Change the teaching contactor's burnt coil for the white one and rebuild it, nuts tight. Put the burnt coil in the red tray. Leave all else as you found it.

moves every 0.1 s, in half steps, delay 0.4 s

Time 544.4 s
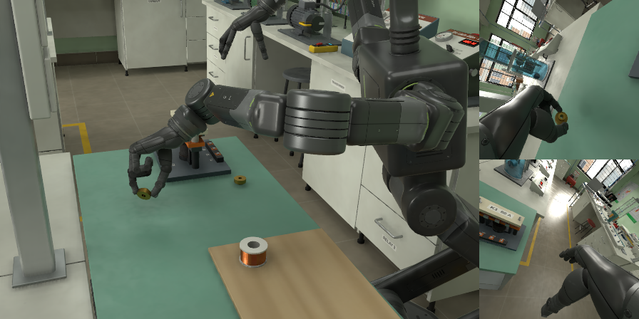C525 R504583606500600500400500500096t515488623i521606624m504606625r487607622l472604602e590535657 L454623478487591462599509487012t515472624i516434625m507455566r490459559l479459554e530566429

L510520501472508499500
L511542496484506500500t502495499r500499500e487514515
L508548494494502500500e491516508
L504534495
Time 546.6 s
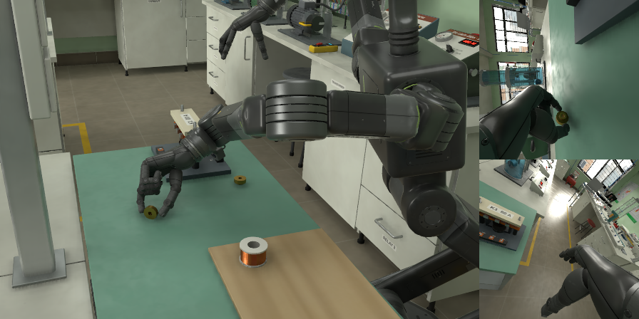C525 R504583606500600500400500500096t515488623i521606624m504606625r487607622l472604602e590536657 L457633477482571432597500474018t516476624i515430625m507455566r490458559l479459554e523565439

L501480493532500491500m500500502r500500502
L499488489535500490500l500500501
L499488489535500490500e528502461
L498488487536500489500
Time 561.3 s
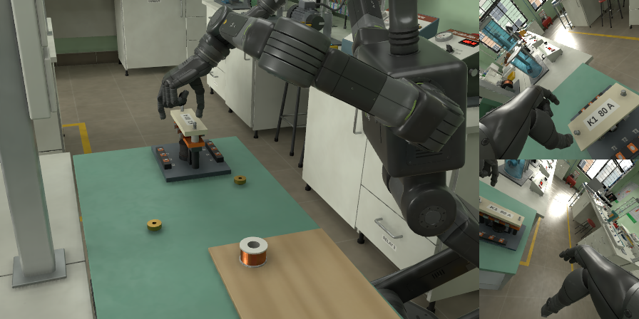C525 R504583606500600500400500500096t515488623i521606624m504606625r487607622l472604602e590535657 L468598527499600499598501521045t515494624i515412626m506457574r490460566l478461560e522546459

hold
L503498497502500501500
L500498497
hold
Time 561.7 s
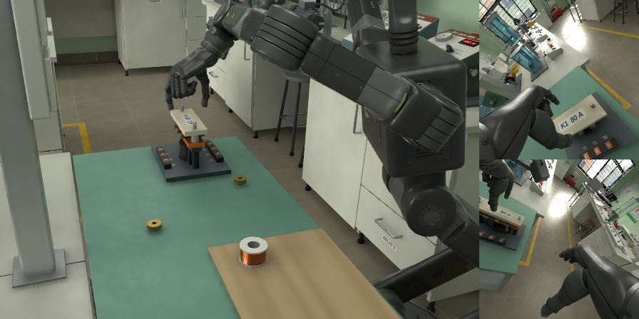C525 R504583606500600500400500500096t515488623i521606624m504606625r487607622l472604602e590535657 L470598544500600499594500533045t515494624i515412626m506457574r490460566l478461560e520545477

L501498498
hold
hold
hold
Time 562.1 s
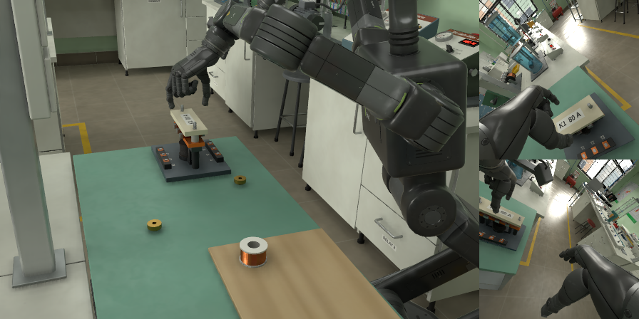C525 R504583606500600500400500500096t515488623i521606624m504606625r487607622l472604602e589535657 L470598544499600500594501533045t515494624i515412626m506457574r490460566l478461560e520545476

hold
L503498497
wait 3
L503506497
L503516497
L503534497
L503542497
L503538497
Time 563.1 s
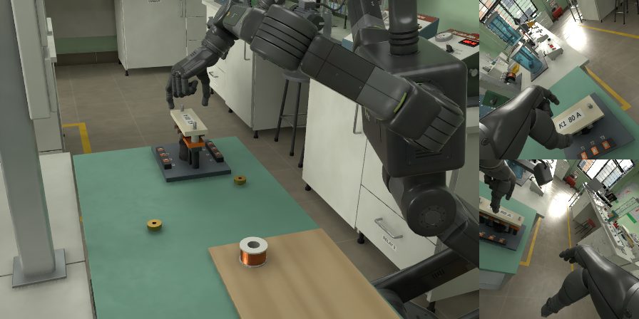C525 R504583606500600500400500500096t515488623i521606624m504606625r487607622l472604602e590535657 L470598544499600500594501533045t515494624i515412626m506457574r490460566l478461560e520545476

L503526497t500497500i500502500
L501516498t500491500i500507500
L501506498t500488500i500511500
L501500498t500489500i500511500
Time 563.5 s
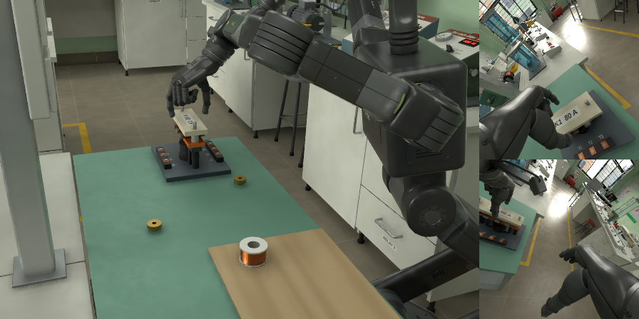C525 R504583606500600500400500500096t515488623i521606624m504606625r487607622l472604602e589535657 L470604543499600500595501533045t515494624i515412626m506457574r490460566l478461560e518548476

Lt500498500i500503500
Lt501492499i501509499m500500497r500500497l501499498
Lt501484498i502516498
Lt501483497i502517497m500500497r500500497l501500497
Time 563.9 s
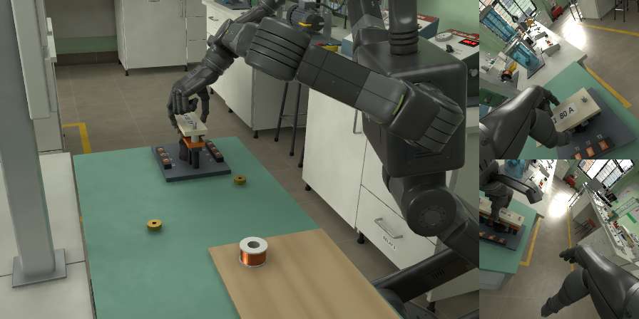C525 R504583606500600500400500500096t515488623i521606624m504606625r487607622l472604602e590535657 L470609543499600500594501533035t515487624i515418626m506457574r490460566l478461560e517550476

Lt501480497i502520497m500500497r500500497l501500498
Lm500500497r500500497l500500498
Lm500500497r500500497l500500498
Lm500500497r500500497l500500498
hold
L501492498i501519497m500500497r500499497l500499498
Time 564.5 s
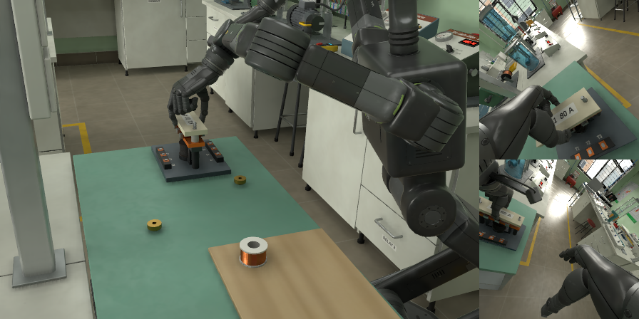C525 R504583606500600500400500500096t515488623i521606624m504606625r487607622l472604602e589535657 L470609543499600500594501533032t515486624i516420625m506456570r490460563l479461557e517550476

L501484498
L503470497
L503456497m500499498r500499499l500499498e512474505
L503452497e510478504
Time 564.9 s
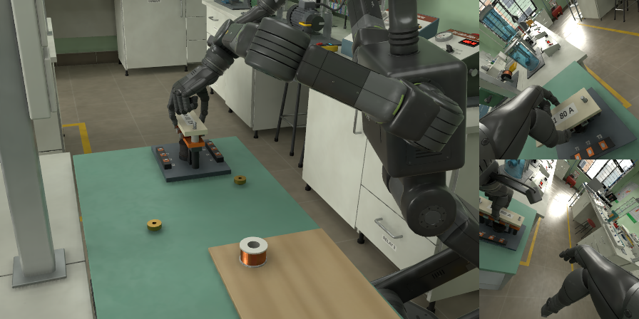C525 R504583606500600500400500500096t515488623i521606624m504606625r487607622l472604602e589535657 L470609543499600500594501533032t515486624i516420625m506456567r490460559l479460554e517550476

L503462500e509482505
L501478498r499499499e503494503
Le502496504
L503496497
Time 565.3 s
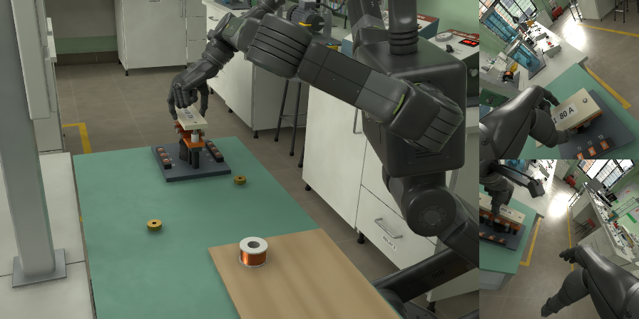C525 R504583606500600500400500500096t515488623i521606624m504606625r487607622l472604602e590535657 L470604543499600500594501533032t515486624i515420625m506456564r490459557l478459552e519547476

hold
hold
hold
L506496484
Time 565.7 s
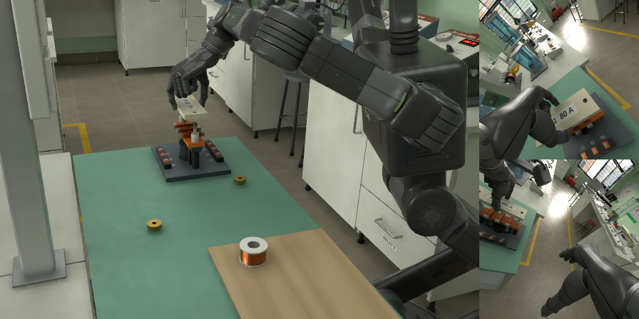C525 R504583606500600500400500500096t515488623i521606624m504606625r487607622l472604602e589535657 L470599543499600500594501533033t515486624i515420625m506455563r490458556l478459551e520545476

L513496466
L523496437
L531496416
L537496402
L540498399e533494404
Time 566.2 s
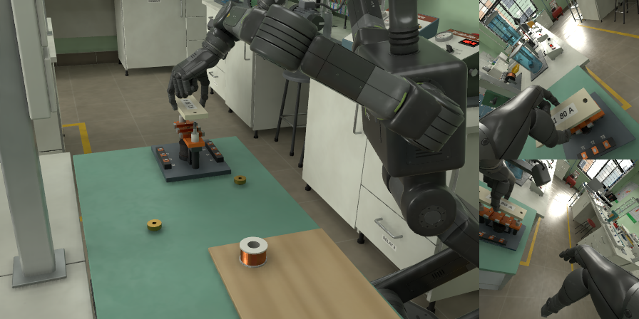C525 R504583606500600500400500500096t515488623i521606624m504606625r487607622l472604602e590535657 L470599542499600500595501533033t515486624i515420625m506455563r490458556l478459551e520545475

L537498400e539498404
L537500400e542506406
L537512400e544516406
L533530410e541526416
